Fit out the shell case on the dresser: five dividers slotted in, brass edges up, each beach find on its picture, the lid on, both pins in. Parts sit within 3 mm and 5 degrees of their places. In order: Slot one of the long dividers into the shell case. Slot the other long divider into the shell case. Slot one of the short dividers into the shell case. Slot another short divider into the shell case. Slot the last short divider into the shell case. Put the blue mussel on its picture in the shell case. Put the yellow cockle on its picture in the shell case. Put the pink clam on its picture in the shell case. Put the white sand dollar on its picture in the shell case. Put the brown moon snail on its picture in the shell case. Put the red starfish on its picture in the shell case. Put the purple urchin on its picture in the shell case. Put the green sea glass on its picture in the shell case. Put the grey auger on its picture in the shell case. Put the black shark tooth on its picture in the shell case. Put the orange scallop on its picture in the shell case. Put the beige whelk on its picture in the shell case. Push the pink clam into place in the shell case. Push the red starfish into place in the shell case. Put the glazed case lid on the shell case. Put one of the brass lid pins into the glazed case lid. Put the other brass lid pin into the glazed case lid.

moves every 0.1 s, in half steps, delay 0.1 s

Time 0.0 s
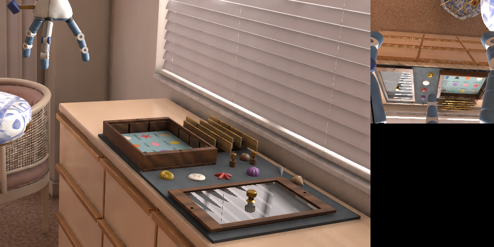C516 R428567602500600500499500600142t500418647i571541647m429541647e361482641

hold
R503506508500506500500t500506500i495497500m505497500
R507514519500516500500t500512500i490494500m510494500
R515526534500532500500i490494500m510494500
R522542552500550500500t500509499i491495499m509495499
R530554569500564500500t500506500i491495500m509495500
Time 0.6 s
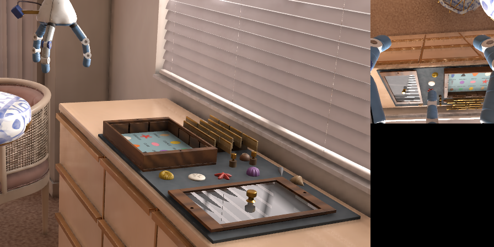C516 R430572607499600500517500598124t500429647i561535647m439535647e362482641

R533564580500576500500t500506500i490495500m510495500
R535568585501580498500t500506500i490494500m510494500
R536570588501582498500t500507500i490494500m510494500
R536568588501582498500t500507500i490494500m510494500
R537568586501582498500t500508500i490494500m510494500
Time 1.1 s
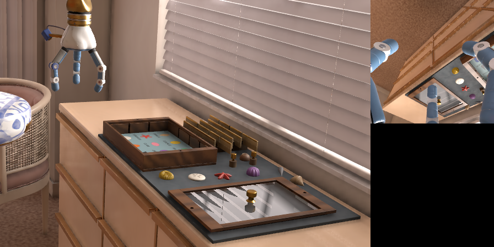C516 R440590629499600499579501562097t500439647i547527647m453527647e371483638

R533564580501576498500t500508500i490494500m510494500
R529556571501566498500t500509500i490494500m510494500
R521542554502550496500t500509500i489494500m511494500
R516528536504534497500t500509500i489494500m511494500
R509516519503520499500t500512500i489494500m511494500
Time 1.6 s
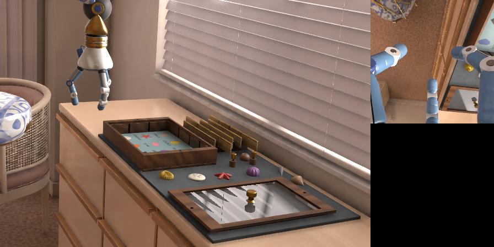C516 R447605648499600499600501506066t500452647i532519647m468519647e387487638

Rt500512500i489494500m511494500
Rt500512500i489494500m511494500
Rt500512500i495497500m505497500
Rt500512500i495497500m505497500
Rt500512500
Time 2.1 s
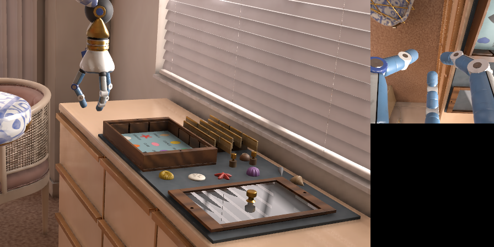C516 R448606650499600500600501500033t500470647i519511647m481511647e390488638

Rt500505498i491494496m509494496
Rt500502500i499499500m501499500 B502500503
Rt500504499i495497498m504497498 B508500510
Rt500515495i485492492m515492492 B515500519
Rt500501501i502502501m498501501 B523500528
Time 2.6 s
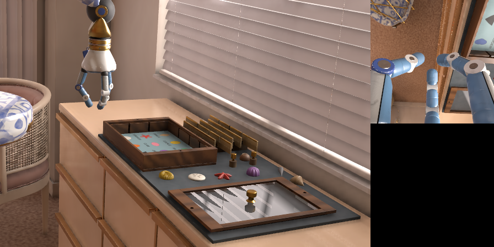C516 R450606652500600500600500502018t500480646i514508646m486508646e391488639

Rt500499501m495503502 B529500536
Rt500494503 B534500544
B539500550
R502500501 B542501553
Ri501500500 B544501555
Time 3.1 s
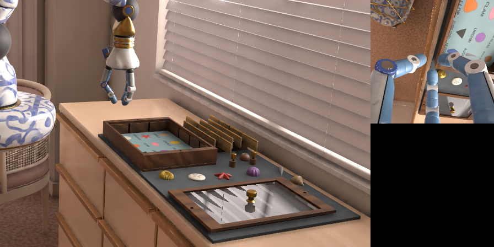C516 R465606669499600500598500518021t500481646i516510647m484509646e408488646

B544501555
B542501553
B540501550
B536500545
B530500538
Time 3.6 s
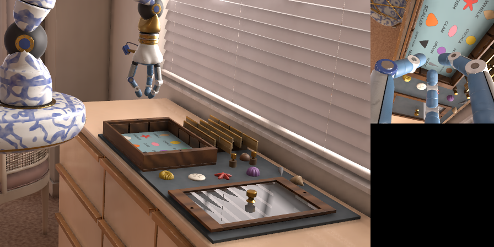C516 R480606694499600500593501537022t500481647i516509647m484509646e428488660

B524500530
B517500521
B509500511
hold
hold
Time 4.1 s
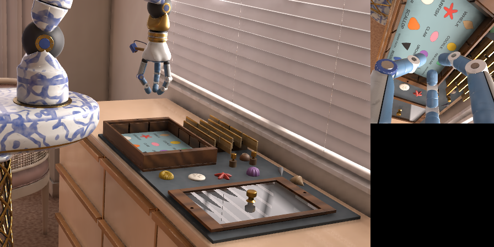C516 R484606705499600500589501545022t500481647i516509647m484509646e437488669

hold
hold
R519510507
R544524514
R573540523
R593552528
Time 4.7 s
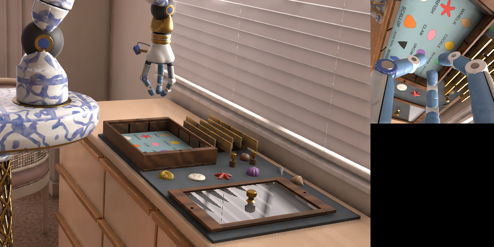C516 R489608707499600500589501545022t500481647i516509647m484509646e443490671

R603558530
R607560535
R606558534499502497500
R598554531
R578542523
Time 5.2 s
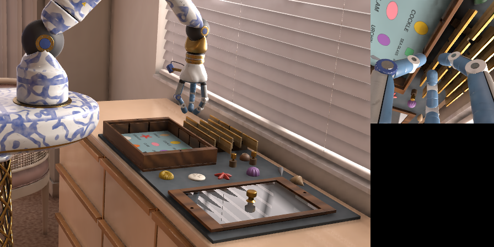C516 R516623716498600499590502544022t500481647i516509647m484509646e467509680

R552528516
R526514510
hold
hold
hold
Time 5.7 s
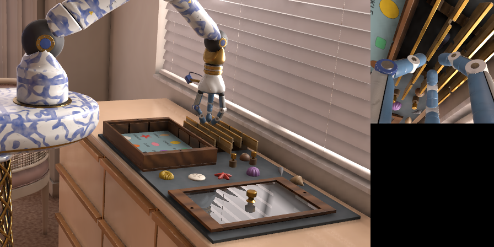C516 R529630720499600500590501544022t500481647i516509647m484509646e475520683

hold
hold
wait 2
R504516502
R505534503
R504540502501500498500
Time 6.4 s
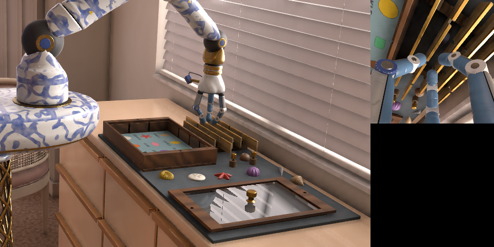C516 R529632720499600500590501544022t500481647i516509647m484509646e476520683

R501534498
R499518497
hold
hold
hold
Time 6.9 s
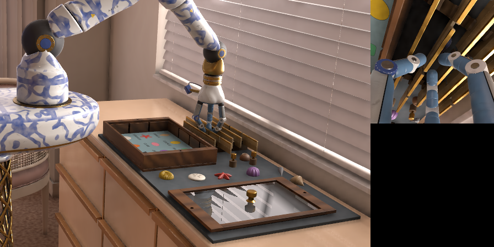C516 R529639720500600500590500544022t500481647i516509647m484509646e478524685

Rt500505500i496498500m504498500
hold
Rt500505500i496498500
Rt500505500i495497500m504498500
Rt500505500m504498500
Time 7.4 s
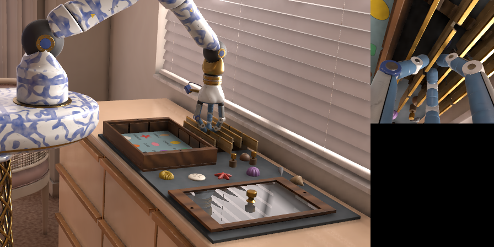C516 R529639720500600500590500544013t500486647i513507647m487507646e478524684

Rt500505500i495497500m504498500
Rt500500499i499500500m504497500
Rt500499499m505497500
Rm505496499
Rm505496499
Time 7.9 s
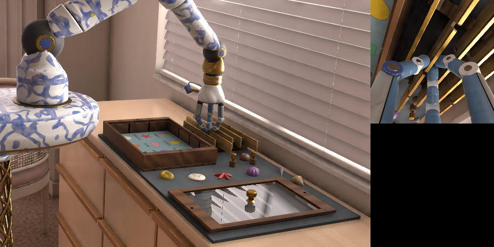C516 R529638720500600500590500544007t500487647i510507647m492506647e478524684

Rt500512494i486491491m513491490
Rt500523487i474484480m524485480
Rt500530480i467480469m531481469
Ri469482471m530482471
Rm530482470
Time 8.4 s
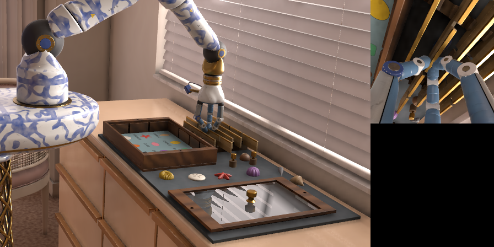C516 R529639720500600500590500544000t500489646i506504645m496504645e478524684

Rt500527482i470482472
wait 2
R502488501
R502474501
R500460500
R496452498
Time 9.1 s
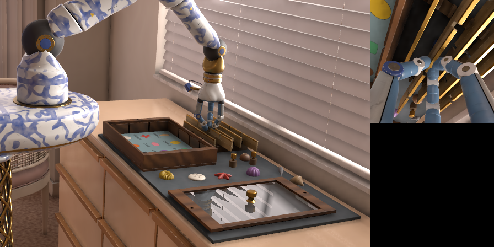C516 R529636720500600500590500544000t500489646i506504645m496504645e477523684

R475460488
R450474474501500503500
R430486465
R418496462502500501500
R415500460502500501500
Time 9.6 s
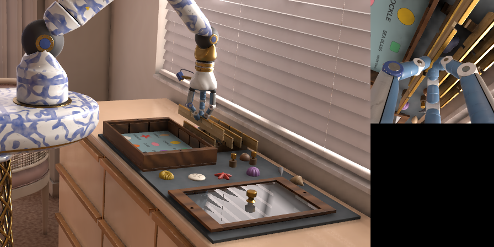C516 R520627715500600501590500544000t500489646i506504645m496504645e470511680

R416500458501500503500
R416500458503500504500
R415500460
R414500458501500503500
R419500460
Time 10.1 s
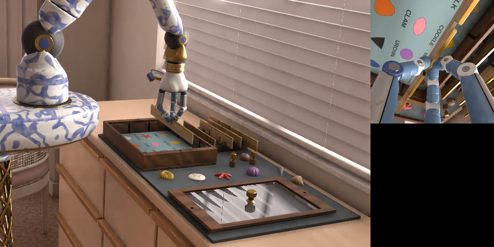C516 R497628704500600503590499544000t500489646i506504645m496504645e458499674

R436500468500500504500
R455500479
R476502489501500503500
hold
hold
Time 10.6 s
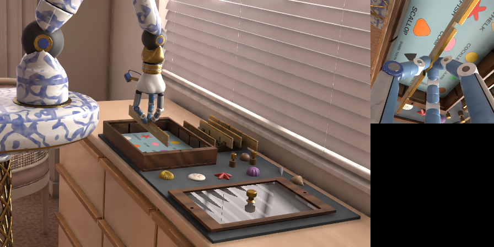C516 R481628696498600504590500544000t500489646i506504645m496504645e451494670

hold
R500502500
R500504500503500499500
R500508500
R499510497503500499500
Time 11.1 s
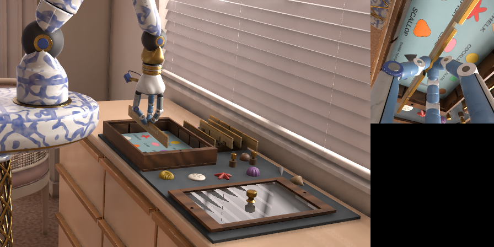C516 R481629696498600505590500544000t500489646i506504645m496504645e452495670

R501510498
R503510499
R500510500
R498508499
R498506499
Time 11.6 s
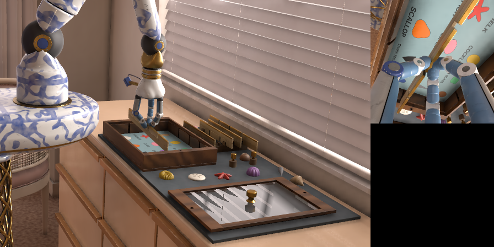C516 R482632696498600506590499544000t500489646i506504645m496504645e454496670

R500506500
R501504498
R503500495
R502502496498500499500
R500506500496500498500
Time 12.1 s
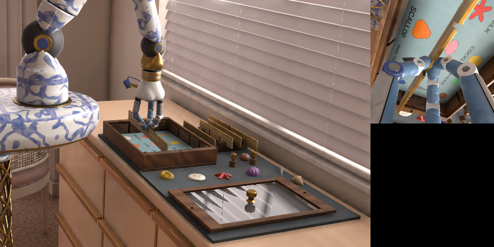C516 R482633695498600506590499544000t500489646i506504645m496504645e455497670

R502506501495500497500
R502504501495500497500
R500504500
R498506499496500498500
R498504499496500498500
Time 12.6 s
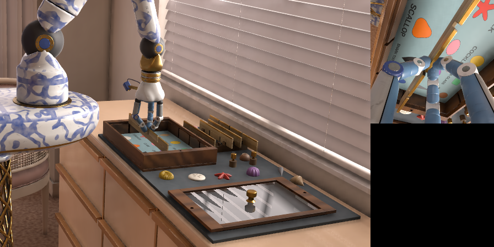C516 R482634696500600502590499544000t500489646i506504645m496504645e455498674

R499504502496500498500
hold
hold
hold
R501498498
R503500499
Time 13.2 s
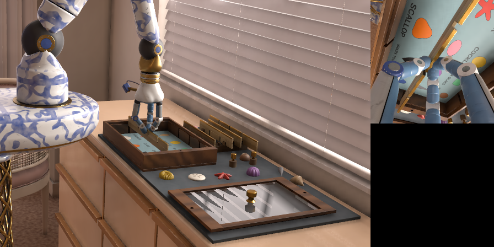C516 R482635696501600500590499544000t500489646i506504645m496504645e455498677

hold
R501502498497500501500
R499502502
R497502505
R498504504502500501500
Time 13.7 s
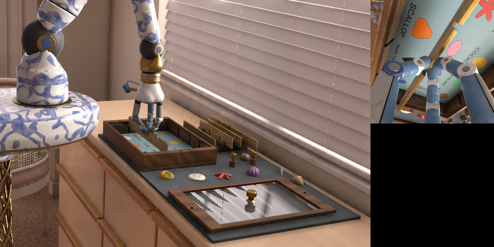C516 R482636696500600499590500544000t500489646i506504645m496504645e455498678

R499506502506500501500
R501504498
R503502495
R502504496498500499500
R500506500495500497500
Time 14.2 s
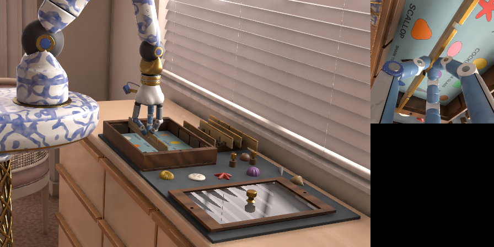C516 R482637696500600501590499544000t500489646i506504645m496504645e457499676

R498504504
R497502505
R498502504
R499502502502500501500
hold
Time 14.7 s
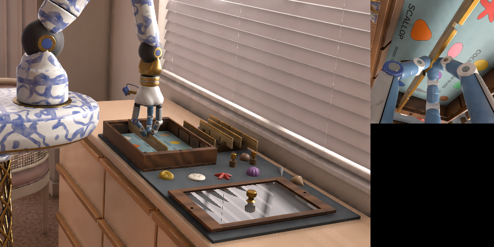C516 R482638696501600499590499544000t500489646i505504645m496504645e456500680

hold
R500500500
R501498498501500498500
R501500498
R501502498498500499500
R499500502
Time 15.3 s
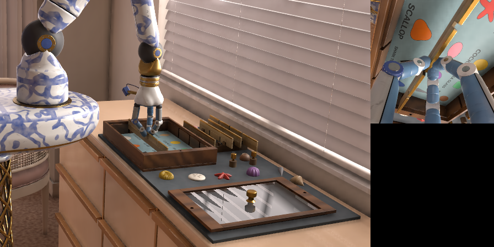C516 R482638696502600500590498544000t500489646i505504645m496504645e457500679

R497500507
R497504505504500502500
R499506502505500503500
R501504498
R502502496
